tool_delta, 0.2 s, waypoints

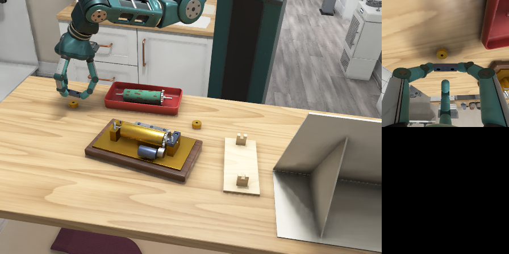R -293 516 838, -15 92 -36, 65 -18 -73, 44, tips 0 -35 152, 30 17 152, -19 11 149. Base. Camera 576, 4 59 81, 100 -6 0

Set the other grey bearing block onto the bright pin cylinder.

R499532488496509476486t500507498i491495497m497502501 B500500500
